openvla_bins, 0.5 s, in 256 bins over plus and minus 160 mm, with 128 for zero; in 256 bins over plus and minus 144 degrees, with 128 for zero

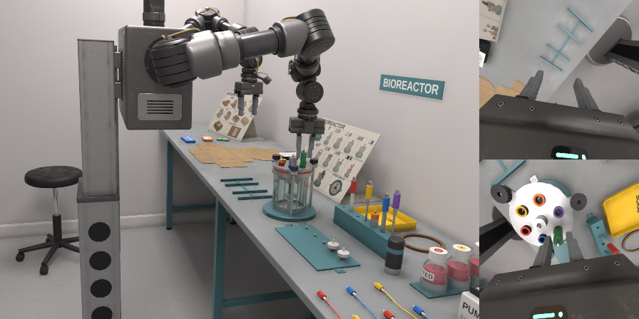R 216 -18 1510, -5 97 24, 100 4 5, 27. L 32 -187 1792, -5 97 24, -76 12 -64, 60. Base. Camera 552, 5 -97 -24

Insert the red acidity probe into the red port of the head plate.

164 115 100 128 136 130 71 128 128 128 128 128 128 139 128 128 128
